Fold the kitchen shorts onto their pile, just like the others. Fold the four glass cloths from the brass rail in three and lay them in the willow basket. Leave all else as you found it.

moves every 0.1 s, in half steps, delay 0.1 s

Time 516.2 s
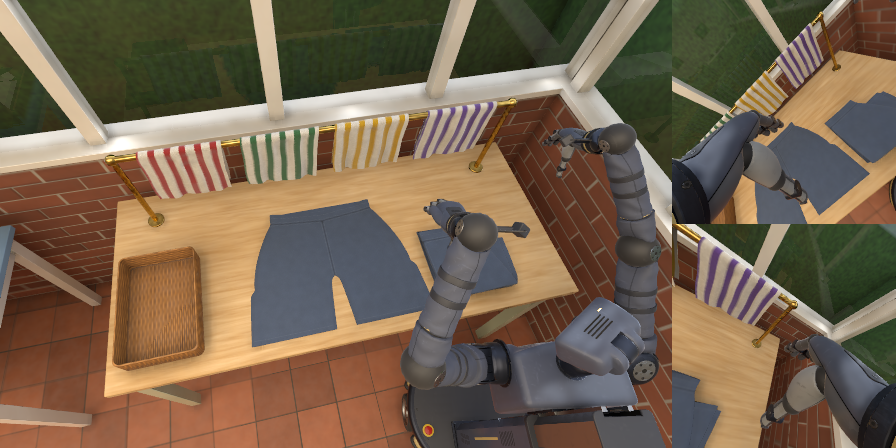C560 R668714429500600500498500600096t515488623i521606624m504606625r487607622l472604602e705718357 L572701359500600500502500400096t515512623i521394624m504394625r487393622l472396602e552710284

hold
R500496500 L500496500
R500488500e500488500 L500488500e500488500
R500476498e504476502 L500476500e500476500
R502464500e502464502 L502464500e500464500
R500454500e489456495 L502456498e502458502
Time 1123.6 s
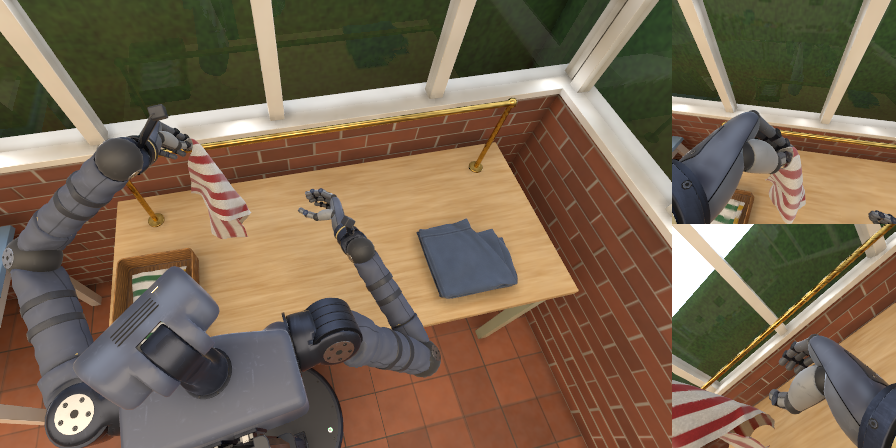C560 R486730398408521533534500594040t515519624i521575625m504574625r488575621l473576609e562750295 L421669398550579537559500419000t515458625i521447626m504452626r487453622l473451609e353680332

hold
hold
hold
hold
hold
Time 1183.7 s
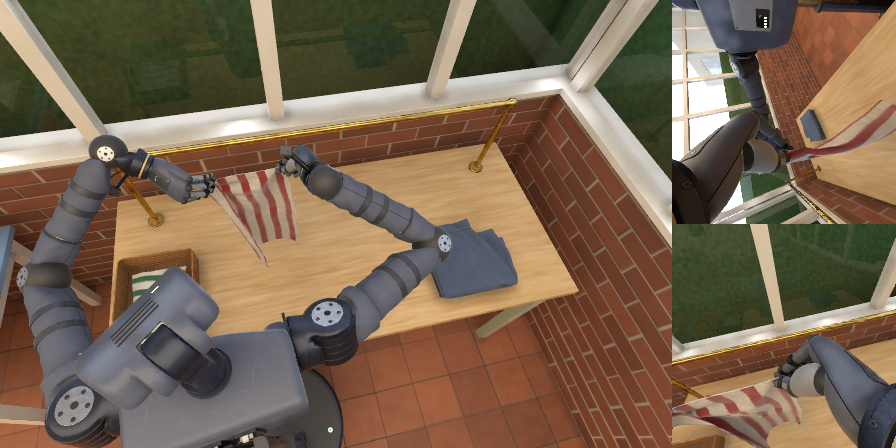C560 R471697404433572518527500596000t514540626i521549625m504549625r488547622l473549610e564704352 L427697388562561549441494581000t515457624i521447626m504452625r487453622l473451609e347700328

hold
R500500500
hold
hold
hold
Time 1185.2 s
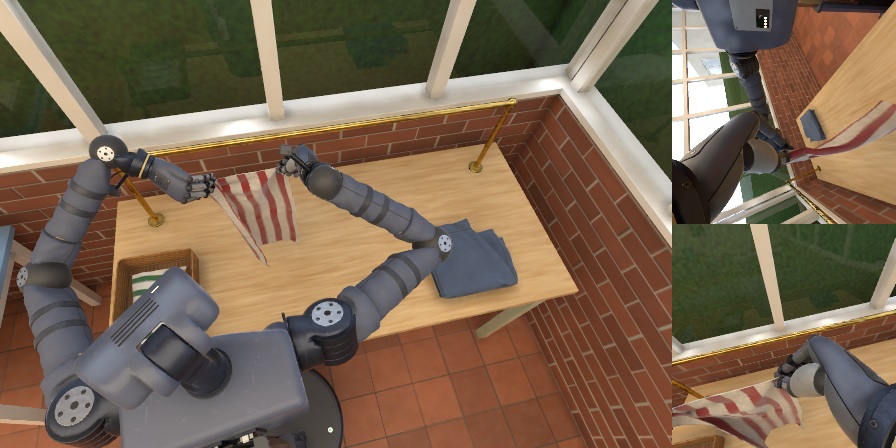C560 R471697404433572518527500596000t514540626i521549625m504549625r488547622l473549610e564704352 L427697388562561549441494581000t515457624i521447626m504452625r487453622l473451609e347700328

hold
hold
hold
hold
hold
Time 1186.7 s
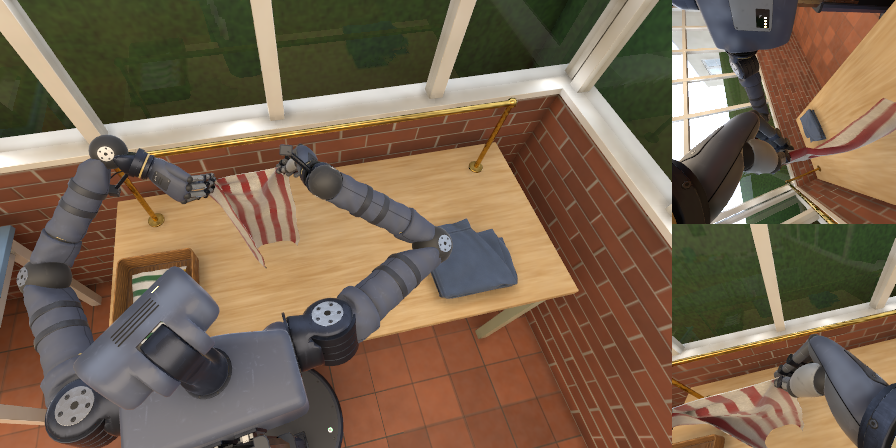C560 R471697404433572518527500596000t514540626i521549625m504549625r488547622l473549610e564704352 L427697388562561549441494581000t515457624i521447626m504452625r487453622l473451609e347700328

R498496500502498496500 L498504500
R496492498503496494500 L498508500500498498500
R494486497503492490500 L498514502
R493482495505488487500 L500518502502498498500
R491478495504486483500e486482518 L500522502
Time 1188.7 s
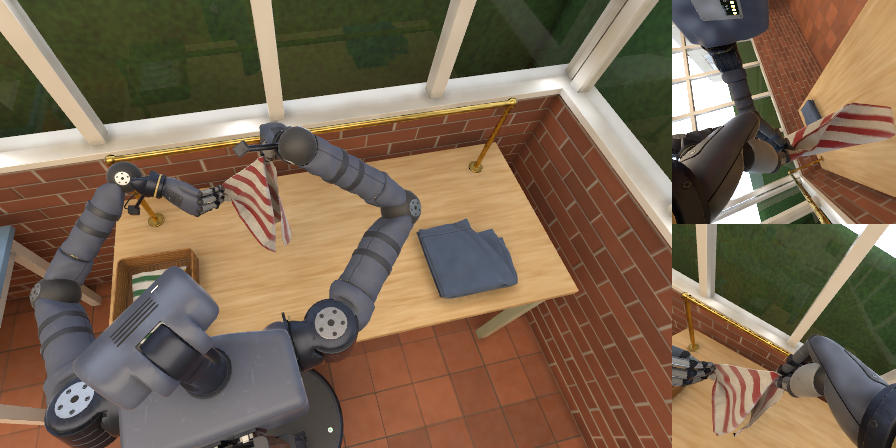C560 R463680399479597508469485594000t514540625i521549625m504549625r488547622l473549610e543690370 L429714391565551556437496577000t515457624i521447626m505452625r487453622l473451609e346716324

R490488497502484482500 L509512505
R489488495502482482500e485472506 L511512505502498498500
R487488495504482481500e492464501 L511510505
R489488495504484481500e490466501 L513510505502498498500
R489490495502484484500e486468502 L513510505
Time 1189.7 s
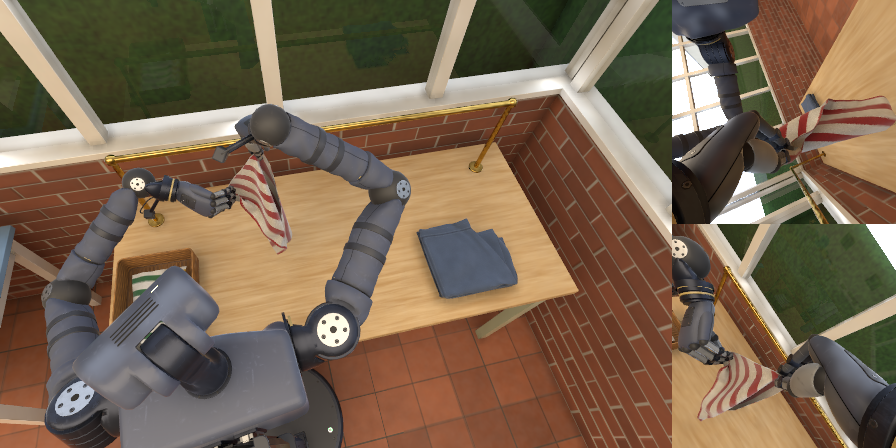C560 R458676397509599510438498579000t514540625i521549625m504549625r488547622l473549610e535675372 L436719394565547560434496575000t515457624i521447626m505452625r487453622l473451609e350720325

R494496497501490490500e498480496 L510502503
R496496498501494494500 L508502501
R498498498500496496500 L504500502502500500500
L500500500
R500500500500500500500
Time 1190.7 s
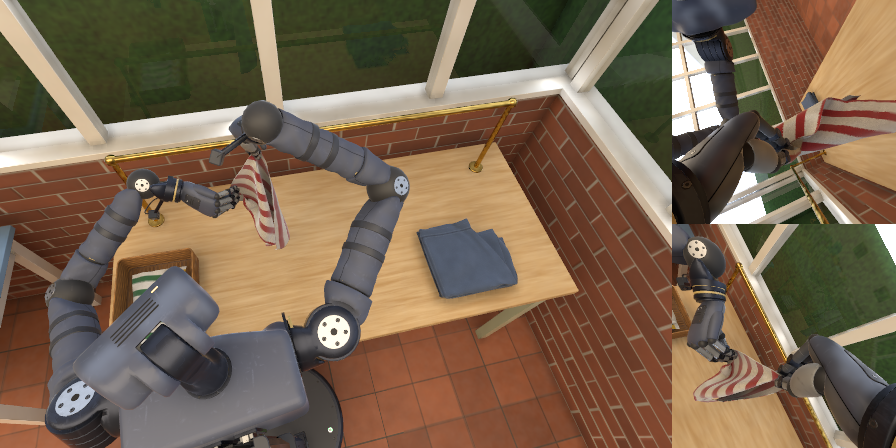C560 R458675397513599511435500576000t514540625i521549625m504549625r488547622l473549610e534672371 L437719395565547560434496575000t515457624i521447626m505452625r487453622l473451609e351720325

hold
hold
hold
hold
hold
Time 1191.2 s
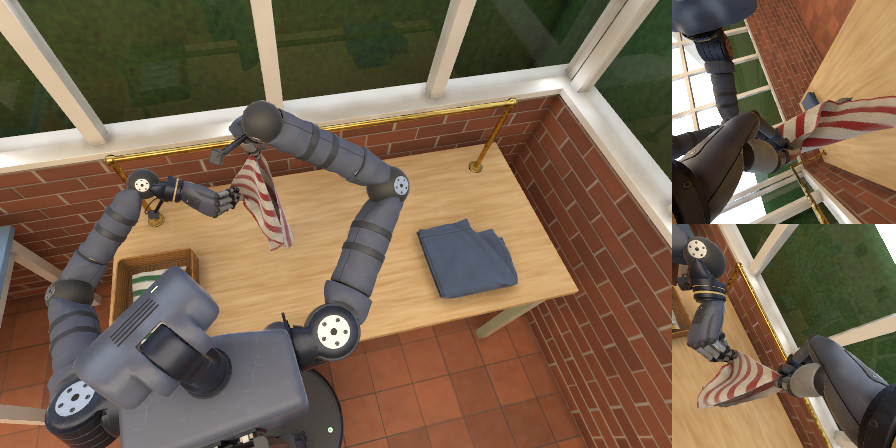C560 R458675397513599511435500576000t514540625i521549625m504549625r488547622l473549610e534672371 L437719395565547560434496575000t515457624i521447626m505452625r487453622l473451609e351720325

hold
hold
hold
L500500500t502483493i499514495m500503498r500498500l499498500
Lt501497498i500501499m499492500r500492500l498494501
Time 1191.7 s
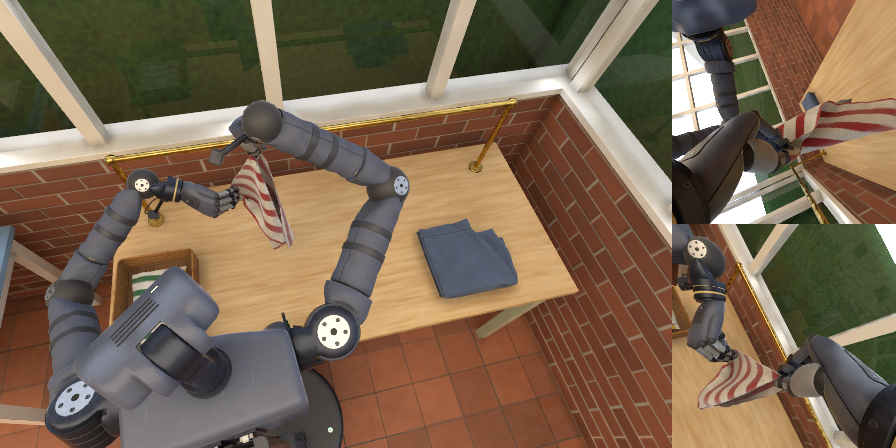C560 R458675397513599511435500576000t514540625i521549625m504549625r488547622l473549610e534672371 L437719395565547560434496575000t516457624i522447626m504452625r487452622l472450609e351720325

Lt500516500i499486500m499478502r499481501l498481501
Lt499524500i500479499m500476501r499478501l500475500
Lt500525500i499479498m500484499r501485500
Lt500513500i500488499m500491499r501491499
Lr501493499l501496499
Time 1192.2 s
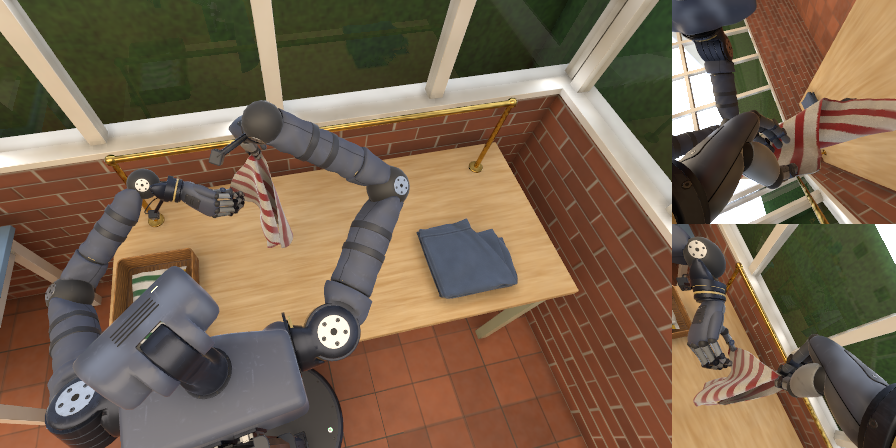C560 R458675397513599511435500576000t514540625i521549625m504549625r488547622l473549610e534672371 L437719395565547560434496575040t515482624i521426625m504428625r488430622l472425609e351720325

Lt500499500m500498500r500495500
hold
hold
hold
hold
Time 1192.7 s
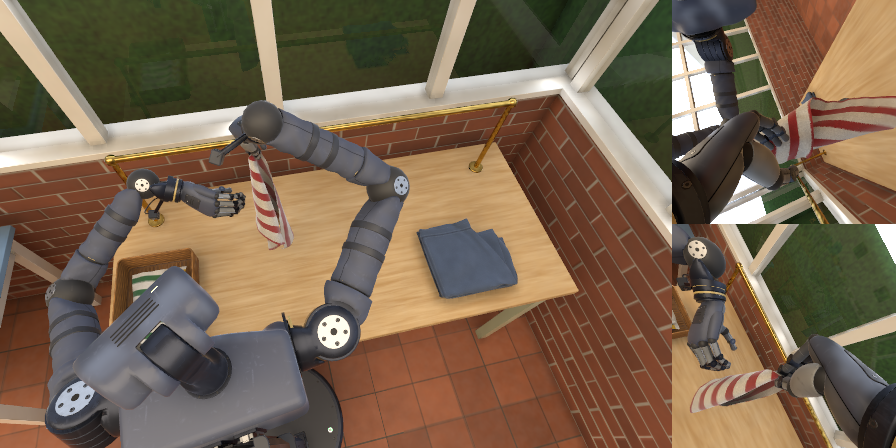C560 R458675397513599511435500576000t514540625i521549625m504549625r488547622l473549610e534672371 L437719395565547560434496575040t515481624i521425626m504426625r488425622l472423609e351720325

hold
hold
L496498498498498500500
L488496497496496502500e485488494
L477494495493492505500
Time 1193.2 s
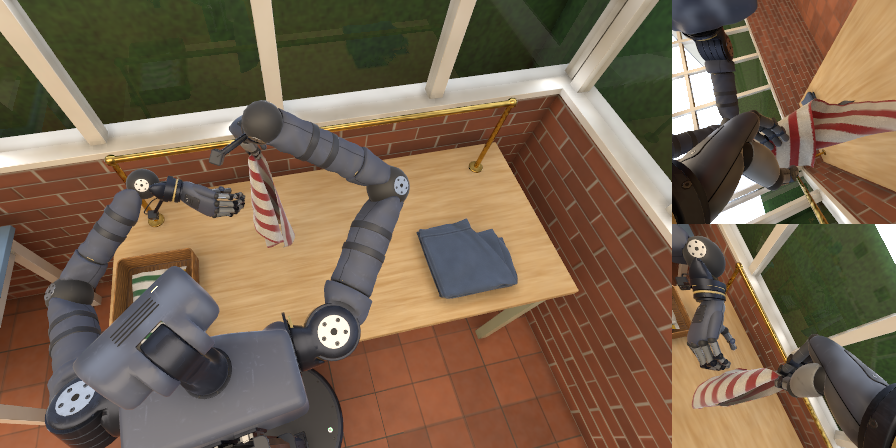C560 R458675397513599511435500576000t514540625i521549625m504549625r488547622l473549610e534672371 L436719395564548560433496574040t515481624i521425626m504426625r488425622l472423609e349719325

L469492492489488509500
L465492490487484508500
L471494491482482500500
L475496493479480496500
L479498496477478493500
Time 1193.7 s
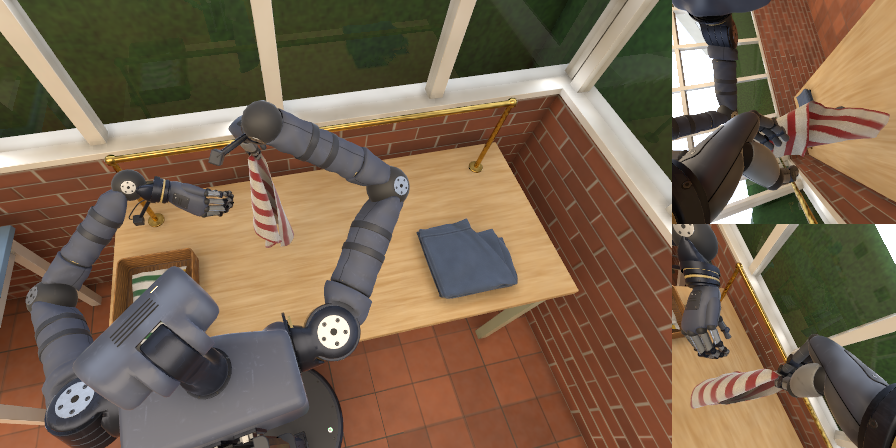C560 R458675397513599511435500576000t514540625i521549625m504549625r488547622l473549610e534672371 L427718393552560561421506561040t515481624i521425626m504426625r488425622l472423609e343716321

L481498496477478491500
L481500496477478491500
L481500496479478492500
L483500496479478492500e482494484
L485500496477478491500e482492484
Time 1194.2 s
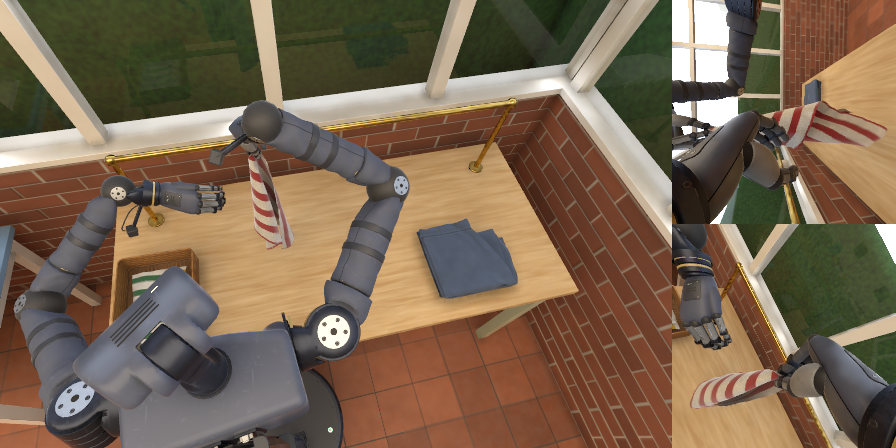C560 R458675397513599511435500576000t514540625i521549625m504549625r488547622l473549610e534672371 L422718392545568558412522543040t515481624i521425626m504426625r488425622l472423609e338716316

L485498496477478491500
L488498497479480490500
L488498499479480490500
L490500497477478491500
L490500497477478493500
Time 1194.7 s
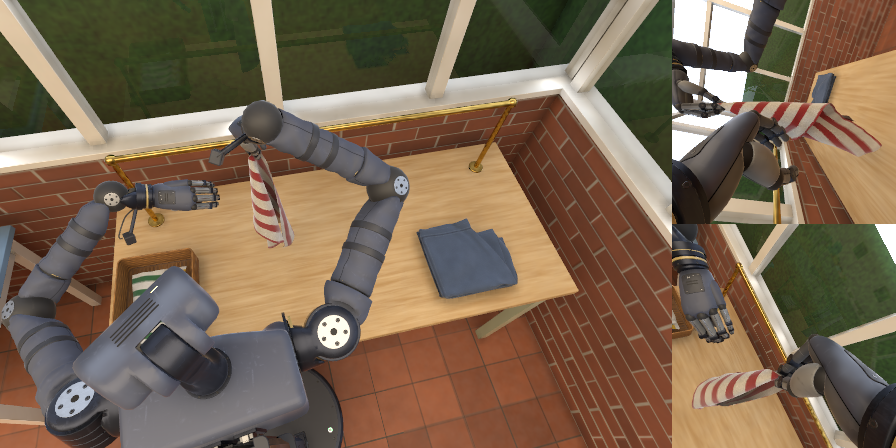C560 R458675397513599511435500576000t514540625i521549625m504549625r488547622l473549610e534672371 L418718391540577550409537516040t515481624i521425626m504426625r488425622l472423609e335714313

L490500499479478492500
L492500499479478490500
L492500499477478491500
L494500499477478491500
L496500500479478492500e489480493
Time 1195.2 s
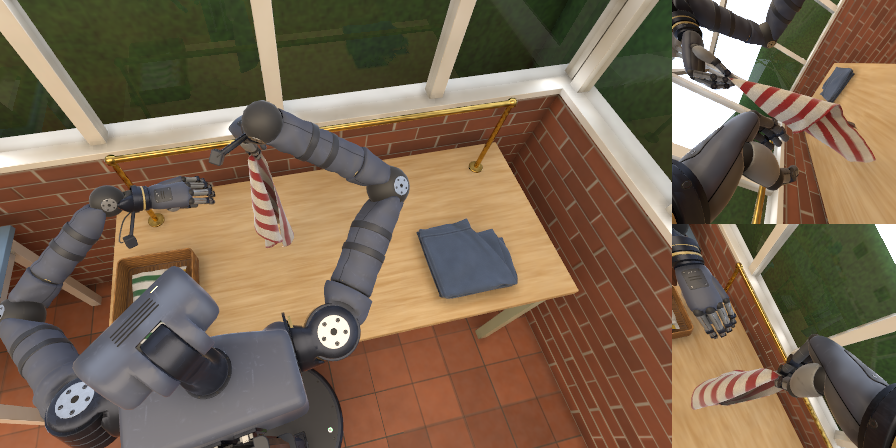C560 R458675397513599511435500576000t514540625i521549625m504549625r488547622l473549610e534672371 L416719390537583541412545488040t515481624i521425626m504426625r488425622l472423609e332712310

L496500500479478492500
L494500501477478491500
L496502500477478491500
L496500500483482492500
hold
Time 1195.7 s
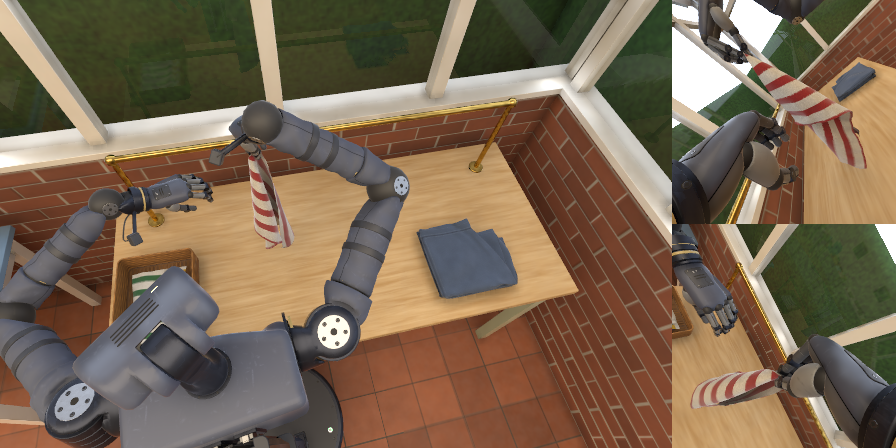C560 R458675397513599511435500576000t514540625i521549625m504549625r488547622l473549610e534672371 L415719390537587532419547464040t515481624i521425626m504426625r488425622l472423609e329708308

hold
hold
hold
hold
hold
L500500500495490493500
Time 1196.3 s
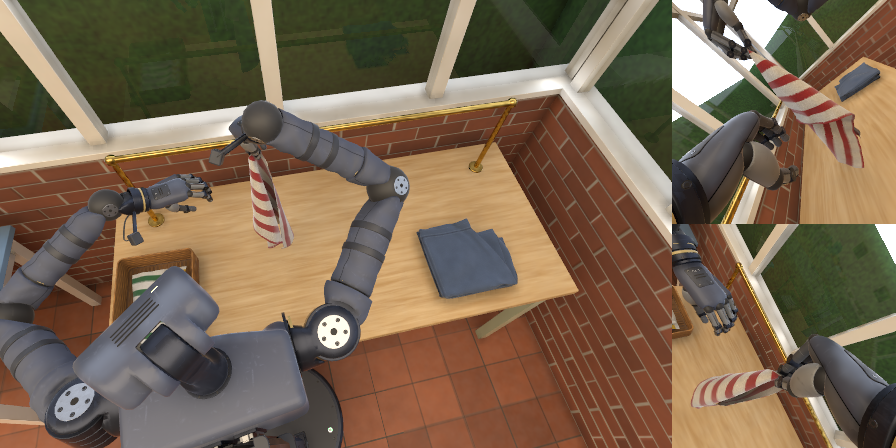C560 R458675397513599511435500576000t514540625i521549625m504549625r488547622l473549610e534672371 L415719390537587532419547464040t515481624i521425626m504426625r488425622l472423609e329708308

L498502498488480483500
L496502497485478480500
L496502497487478479500
L496502498488478481500e488490483
L496504498488478481500
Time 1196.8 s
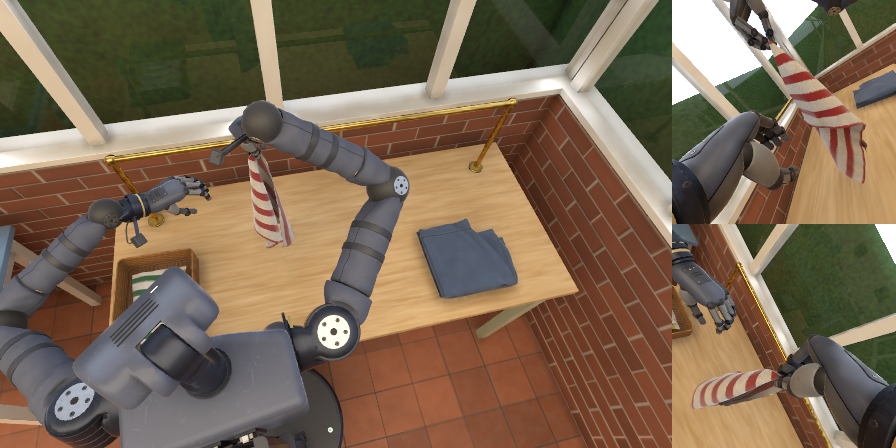C560 R458675397513599511435500576000t514540625i521549625m504549625r488547622l473549610e534672371 L414719390546584530439554442040t515481624i521425626m504426625r488425622l472423609e326708304

L496502498488476481500
L498504496486476482500
L498502496486476482500
L498502496488478481500
L498504496487478479500
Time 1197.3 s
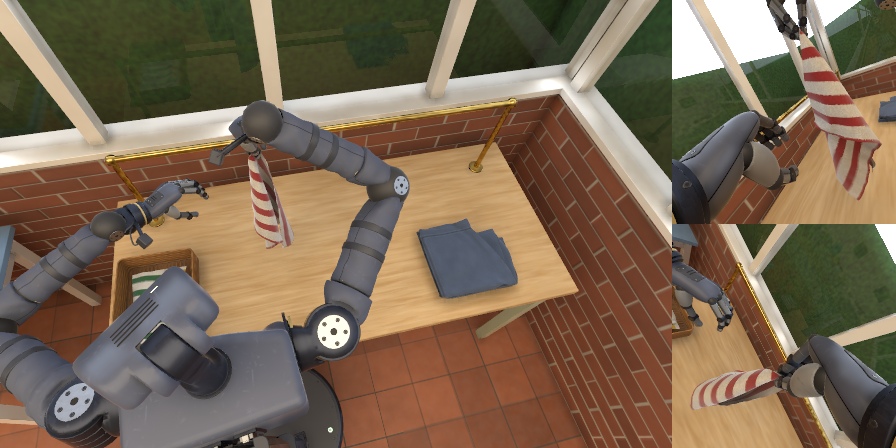C560 R458675397513599511435500576000t514540625i521549625m504549625r488547622l473549610e534672371 L414720389552579531460555426040t515481624i521425626m504426625r488425622l472423609e324707300

L498504496485476480500
L498504496486476482500
L500504496486478482500
L500504496487478479500
L498504496487476479500
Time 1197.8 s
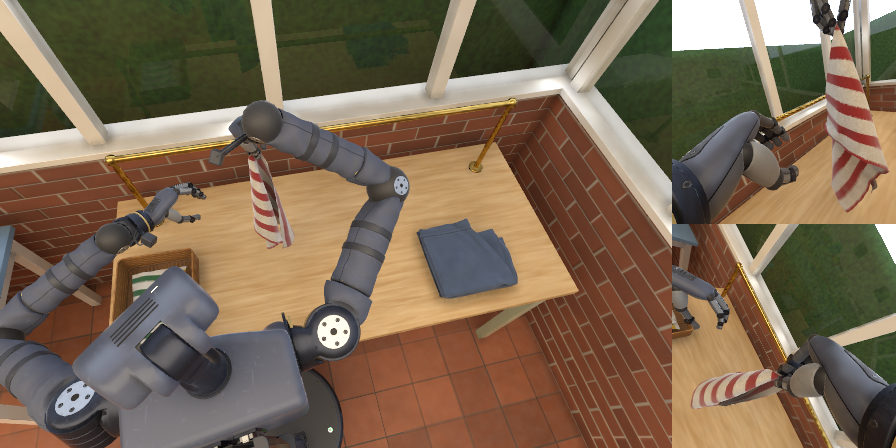C560 R458675397513599511435500576000t514540625i521549625m504549625r488547622l473549610e534672371 L414721388560572534490549413040t515481624i521425626m504426625r488425622l472423609e325716297

L498504496486476482500
L500504496486478482500
L501504494488478481500
L499506494488476481500
L499504494488476481500
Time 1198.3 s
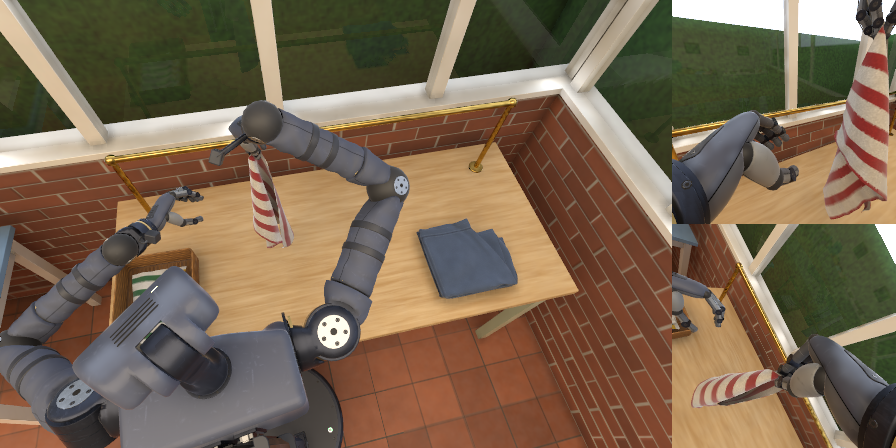C560 R458675397513599511435500576000t514540625i521549625m504549625r488547622l473549610e534672371 L413722387565566539517537409040t515481624i521425626m504426625r488425622l472423609e329726295

L499504494488478481500
L500504496486478482500
L501504494486478482500e517522506
L501506494488476481500
L501506494488476481500
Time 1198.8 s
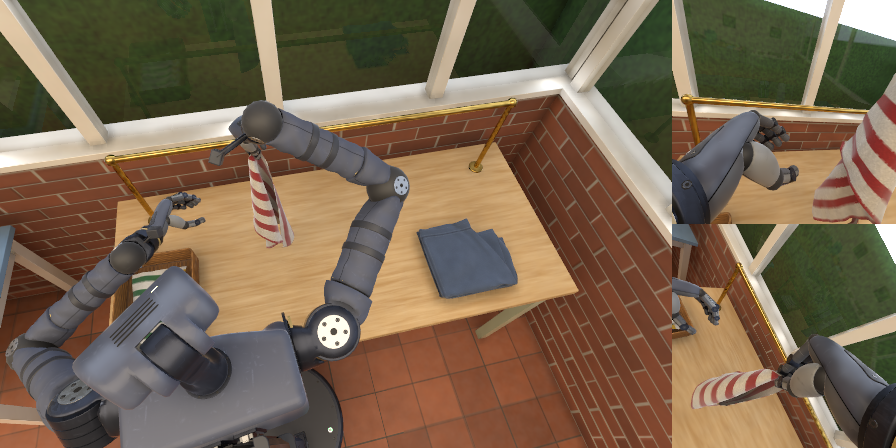C560 R458675397513599511435500576000t514540625i521549625m504549625r488547622l473549610e534672371 L413723386567560544539522411040t515481624i521425626m504426625r488425622l472423609e333734296

L501506494486478482500
L501504494488478481500
L502506496488480483500
L502504496490482485500
L502502496493486489500
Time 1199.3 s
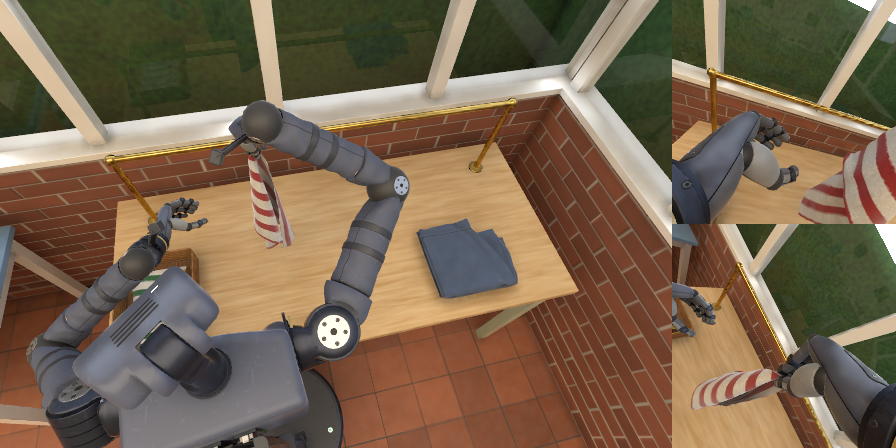C560 R458675397513599511435500576000t514540625i521549625m504549625r488547622l473549610e534672371 L414724385567553552560503420040t515481624i521425626m504426625r488425622l472423609e339740298

L502502496495492493500e505502505
L500500498498496496500
L500500500
hold
hold
hold
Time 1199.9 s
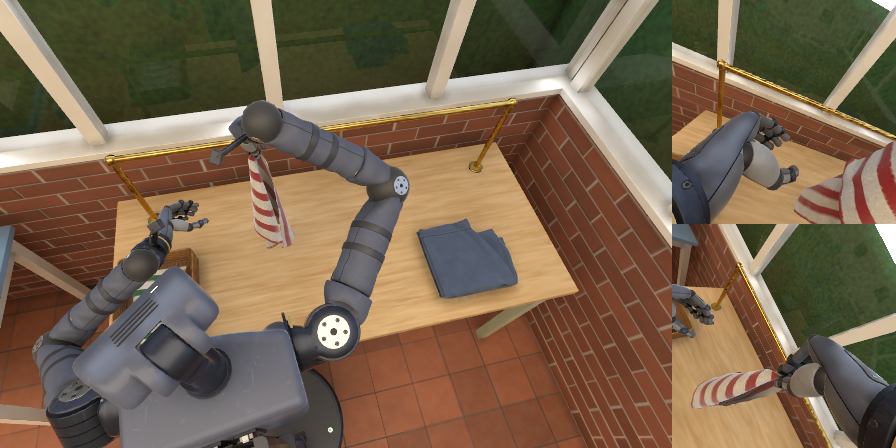C560 R458675397513599511435500576000t513540625i521549625m504549625r488547622l473549610e534672371 L414724385567553553562500421040t515481624i521425626m504426625r488425622l472423609e340740299

hold
R498500500502496500500
R498500500504492498500
R498500498504488498500 L500500498500502498500
R498500498506484497500 L500502498
R498500498507480495500 L498502498502502498500
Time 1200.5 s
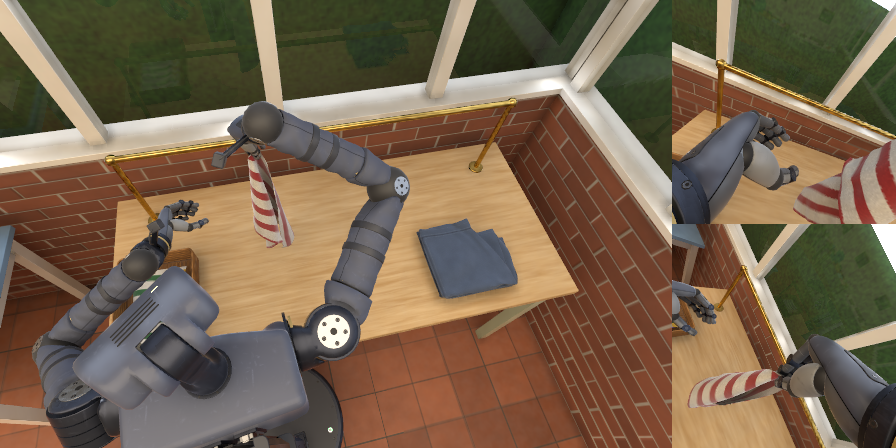C560 R457675397514598516428499569000t513540625i521549625m504549625r488547622l473549610e535673371 L414724384568552552561500421040t515481624i521425626m504426625r488425622l472423609e340740299

R496500500509476495500 L500502498502504498500
R496502500509476495500 L500502498502504498500
R496502498509476495500 L500502498
R498502498508476497500 L500502498502502498500
R498500498508476497500 L500502498502504498500
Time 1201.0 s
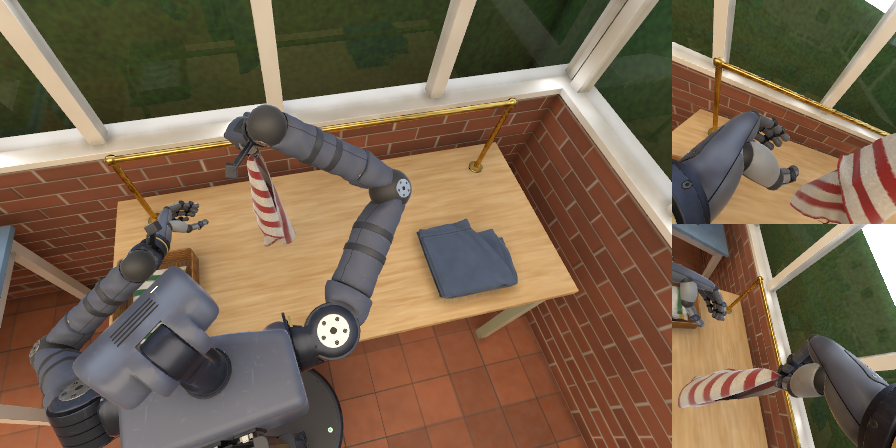C560 R456676398513596526415497553000t513540625i521549625m504549625r488547622l473549610e536675371 L414725384570550551559500419040t515481624i521425626m504426625r488425622l472423609e339741296

R498500500509476495500 L500504498502504498500
R496502498509476495500 L500502498502502498500
R496502498507476495500 L498502496502502498500
R496500500507476495500 L498500496502504498500
R496500500509476495500 L500502498502504498500
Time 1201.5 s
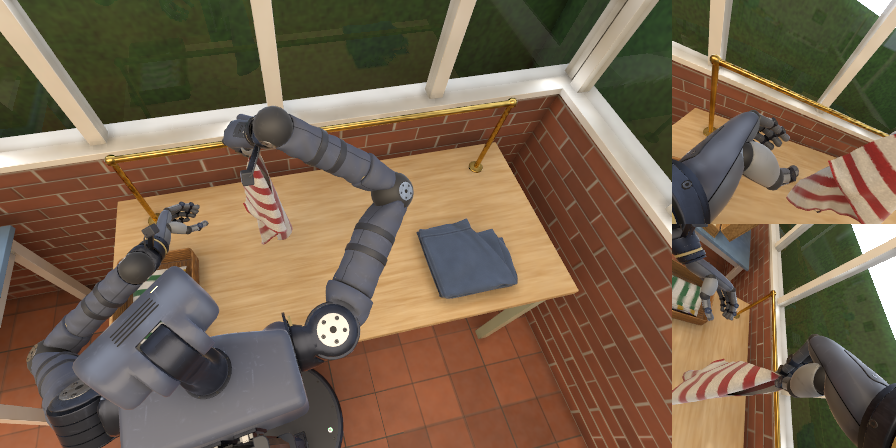C560 R455676398511592537405498532000t513540625i521548625m504549625r488547622l473549610e537677371 L413725383572548550557500418040t515481624i521425626m504426625r488425622l472423609e338741294

R496502498510474497500 L500502498
R498502498510474497500 L500502498502502498500
R498502500509476495500 L500502498502504498500
R498500500508476497500 L500502498502504498500
R496502500508476501500e513508494 L500502498502502498500
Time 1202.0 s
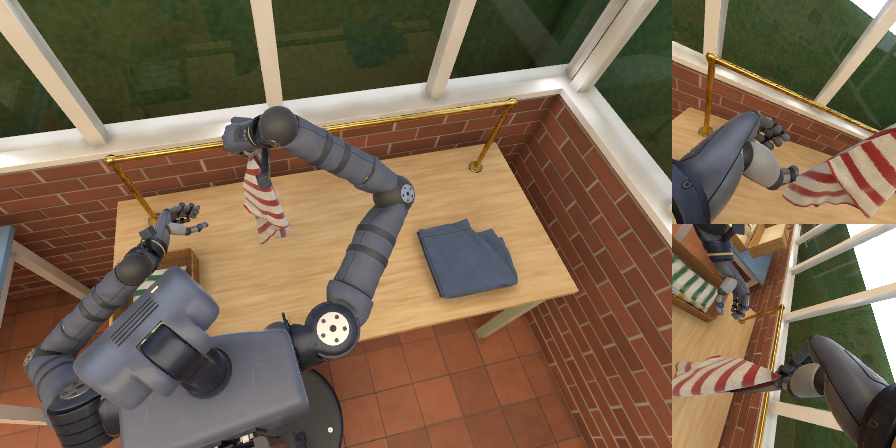C560 R454676398503588547400499507000t513540625i521548625m504549625r488547622l473549610e539680371 L414726383575546548554500416040t515481624i521425626m504426625r488425622l472423609e337742292

R498502500510476503500 L500502498502502498500
R500500498510476503500 L500502498502504498500
R500500498508476503500 L500502498
R498502500508476503500 L500502498502502498500
R498502502510476503500 L500502498502504496500
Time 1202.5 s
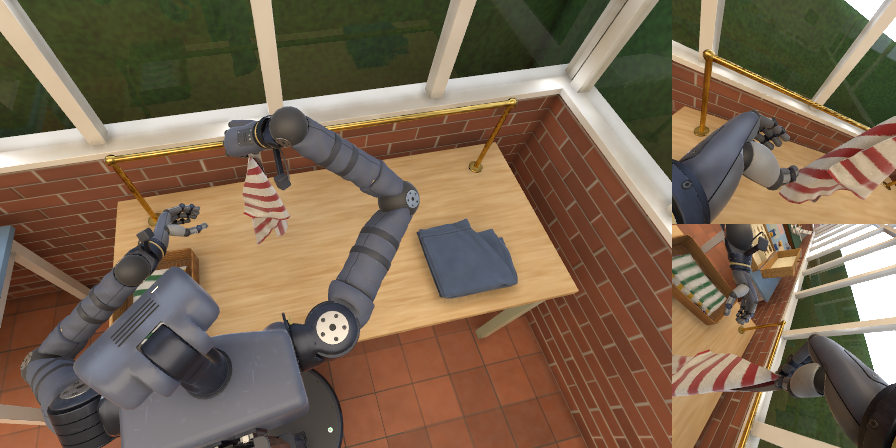C560 R453676399489583554401497485000t513540625i521548625m504549625r488547622l473549610e542683370 L414726382577543547552500414040t515481624i521425626m504426625r488425622l472423609e336742290

R498502502510476503500 L500502498
R498502500510476503500 L500502498500502498500
R498502500508476503500 L500502498502504498500
R498502500508476503500 L498502498
R498502500510476503500 L498502498502502498500
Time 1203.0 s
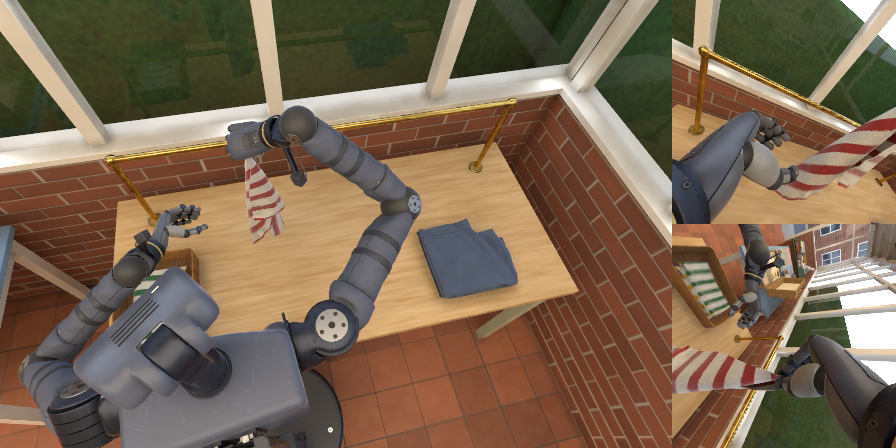C560 R452677399475578557407497463000t513540625i521548625m504550625r488547622l473549610e544688369 L413727382579541545549500413040t515481624i521425626m504426625r488425622l472423609e335742288

R498502500510476503500 L500502498502502498500
R500502502508476503500 L500502498502504498500
R500502502508476503500 L500502498502504498500
R498502502510476501500 L500502498502502498500
R498502502508474501500 L500502498502502498500
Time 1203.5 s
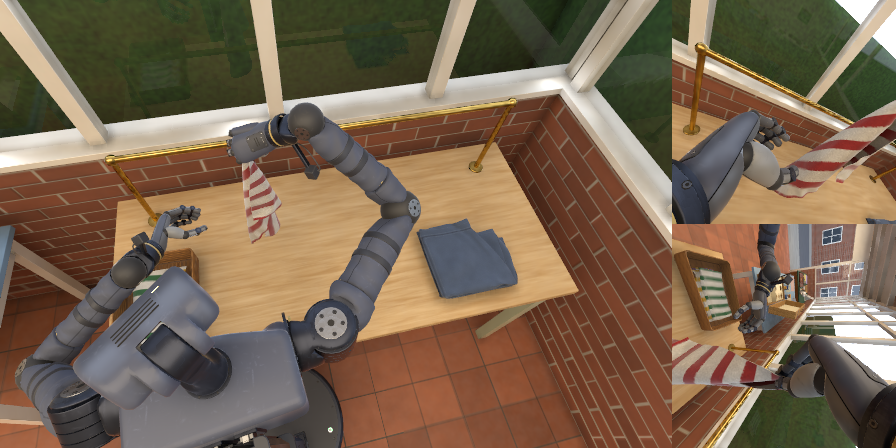C560 R451677400460572557418500443000t512540625i521548625m504550625r488547622l473549610e544692369 L414727381581539543547500412040t515481624i521425626m504426625r488425622l472423609e335742286

R498500502504474502500 L498502498500504498500
R496500502500474500500 L498502498500504496500
R496502502500474500500 L500502498502504496500
R497502504500474500500 L500502498
R498500504500474500500e485496508 L500502498502502498500
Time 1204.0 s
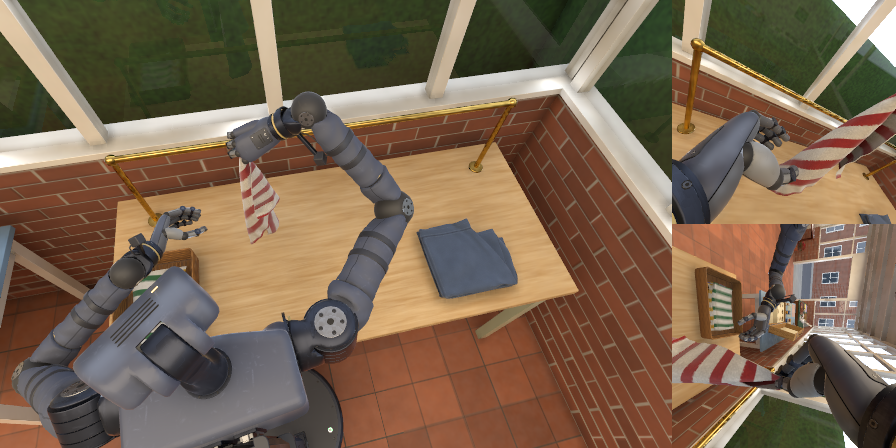C560 R450677400448571547433500426000t512540625i520547625m504550626r488547622l473549610e540694371 L413728381583537541544500410040t515481624i521425626m504426625r488425622l472423609e334741284

R498500502500474500500 L500502496502504498500
R498500502500474500500 L500502496502504498500
R496502502500474500500 L500502498502504498500
R495500505500474500500 L500502500
R495502505500474500500 L500502498500502498500
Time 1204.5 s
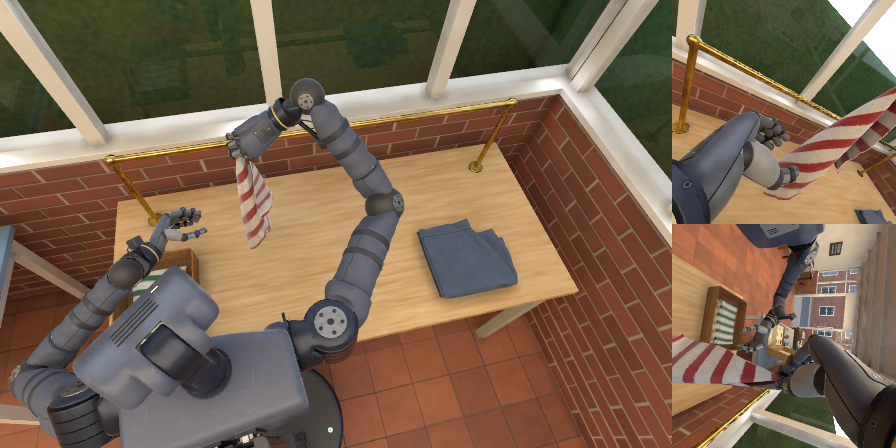C560 R448677400437571531455499411000t512540625i520547624m504550626r488547622l473549610e534694374 L413729380585534539542500409040t515481624i521425626m504426625r488425622l472423609e333741282

R497500504500474500500 L500502498502504496500
R498500504500474500500 L500504498502504496500
R496500502502474500500
R496502502502476498500 L500502498502502498500
R497500504500480498500 L500502498502504498500
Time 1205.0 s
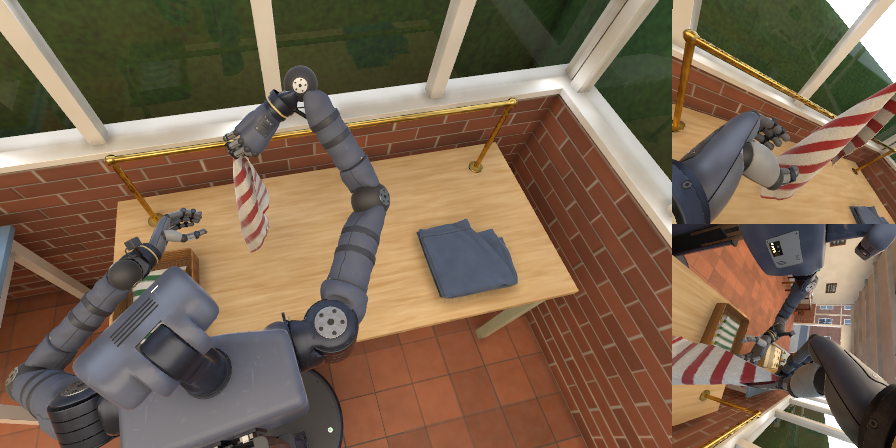C560 R448678401431571518475500403000t512539625i520547624m504550626r488547622l473549610e526693377 L413729380587532537539500408040t515481624i521425626m504426625r488425622l472423609e332741281

R496500502500486500500
R498500500500490500500 L500500498
hold
hold
R500500500
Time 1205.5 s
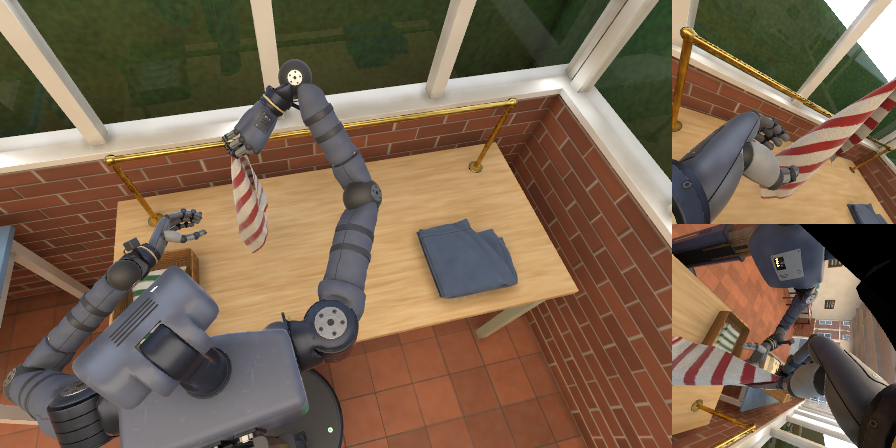C560 R447678401430571512483500401000t512539625i520547624m504550626r488547622l473549610e522692378 L413729380588531536538500408040t515481624i521425626m504426625r488425622l472423609e332740281

hold
hold
hold
hold
hold
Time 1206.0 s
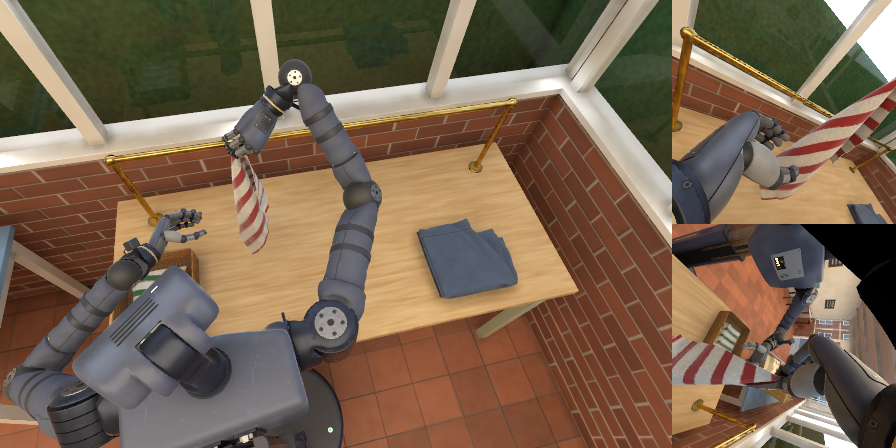C560 R447678401430571512483500401000t512539625i520547624m504550626r488547622l473549610e522692378 L413729380588531536538500408040t515481624i521425626m504426625r488425622l472423609e332740281

hold
hold
hold
hold
hold
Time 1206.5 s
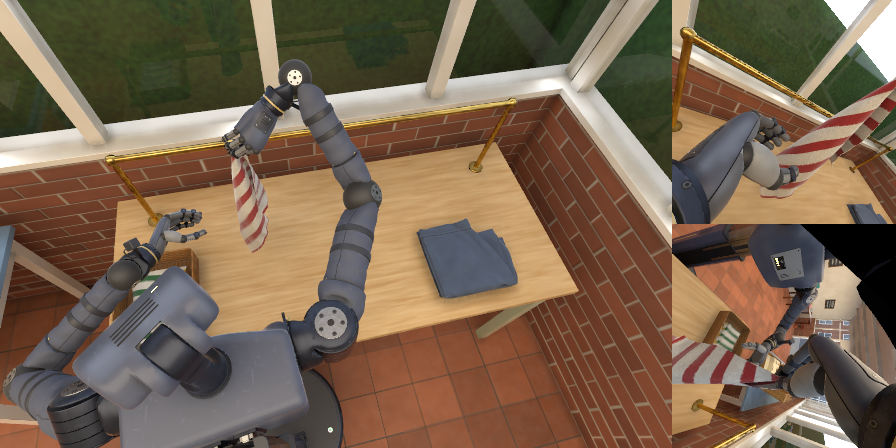C560 R447678401430571512483500401000t512539625i520547624m504550626r488547622l473549610e522692378 L413729380588531536538500408040t515481624i521425626m504426625r488425622l472423609e332740281

hold
hold
hold
hold
hold
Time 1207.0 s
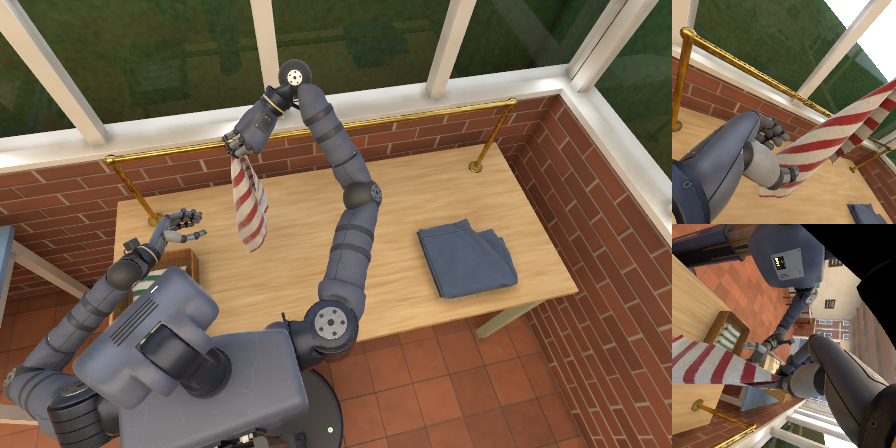C560 R447678401430571512483500401000t512539625i520547624m504550626r488547622l473549610e522692378 L413729380588531536538500408040t515481624i521425626m504426625r488425622l472423609e332740281

hold
hold
hold
hold
hold
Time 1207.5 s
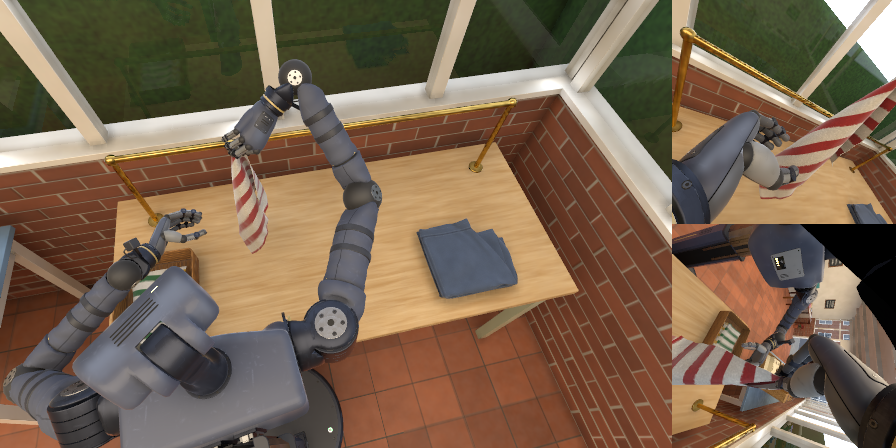C560 R447678401430571512483500401000t512539625i520547624m504550626r488547622l473549610e522692378 L413729380588531536538500408040t515481624i521425626m504426625r488425622l472423609e332740281

hold
hold
hold
L504500500500500498500t500497500i500503500m500503500r500503500l500503500
R500500500500504500500 L506500499502498498500t500496500m500501500
R500500500500508500500 L512502501502494498500t501490498i500506499m500503499
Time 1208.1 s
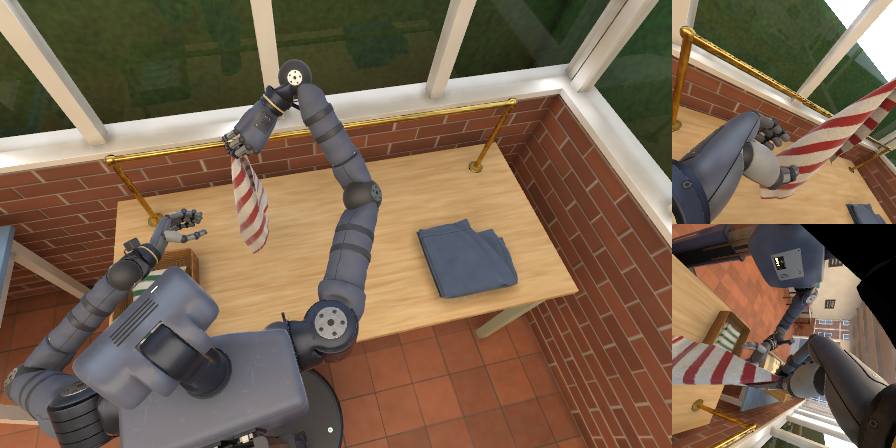C560 R447678401431571513481500402000t512539625i520547624m504550626r488547622l473549610e523692378 L414730380588530537539500408035t515478624i521428626m504428625r488428622l472425609e332741281

R502500500500510500500 L516502500502492496500t500497500i500503500m500501500
R502498502500512500500 L520502502503492496500t500501500i499500500
R500500502500514500500 L523502503503490496500i500498500
R500500502500514502500 L523504503503490496500
R500500502500514502500 L522502501505490495500e538536501
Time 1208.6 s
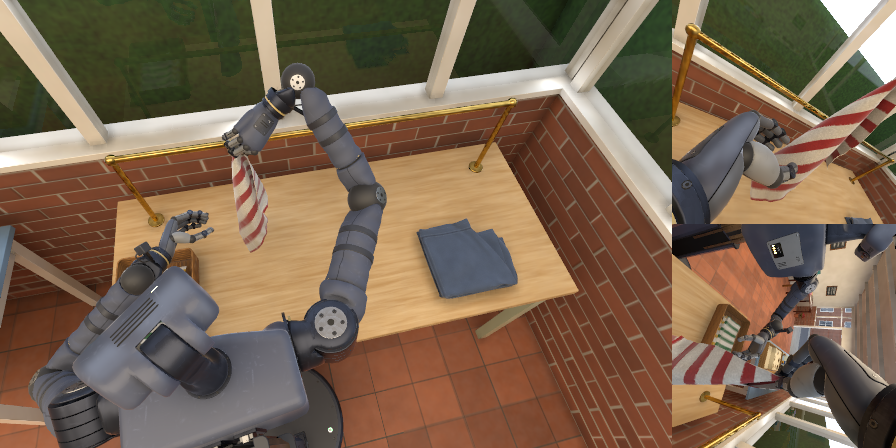C560 R447678402432571521471500404000t512539625i520547624m504550626r488547622l473549610e526693377 L419730381586526545546501411033t515477624i521429625m504428625r488428622l472426609e342751281

R500498502500514500500 L522502501503490494500
R500498500500514500500 L524502501503490494500
R500500500500514500500e519498494 L522502501503490496500
R500500502500516500500 L522502501503490496500
R500498502500516500500 L522502501503490496500
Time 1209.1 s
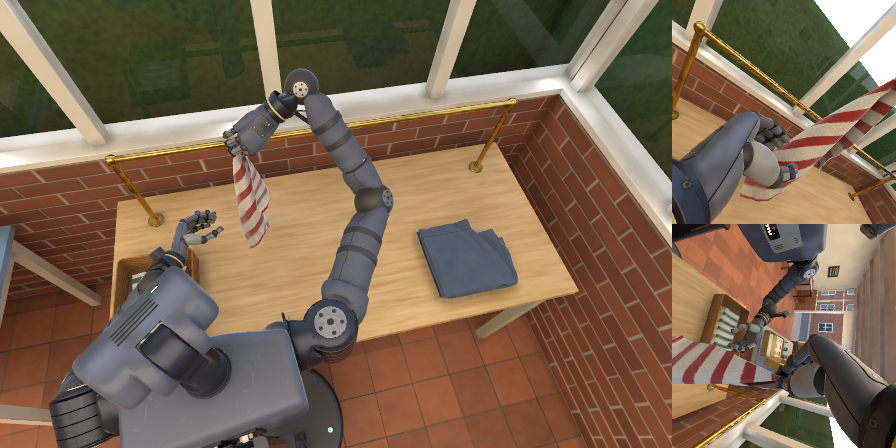C560 R447678403436571530458500409000t512540625i520547624m504550626r488547622l473549610e530693376 L425730381582520553554501416033t515477624i521429625m504429625r488428622l472426609e353760281

R500498502500514500500 L522504501503490494500
R500500502500514500500 L522504501503490494500
R498500502500514502500 L523504503503490496500
R498500500500514502500 L525502503503490496500
R500500502500514500500 L524502501503490494500
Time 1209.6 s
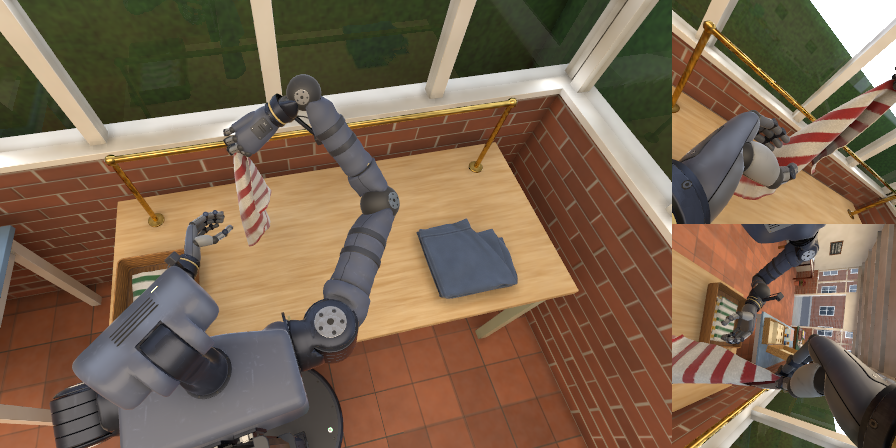C560 R447678404441570539445500417000t512540625i520547624m504550626r488547622l473549610e533694374 L431731383577514562562501422033t515477624i521429625m504429625r488428622l472426609e368767279

R500500502500514500500 L524502501503490494500
R500498502500516500500 L522502501505490495500
R498500500500516500500 L522502501505490495500e553516490
R500500502500514500500 L522502501503490496500e553514490
R500500502500512500500 L520502502502490496500e551510490
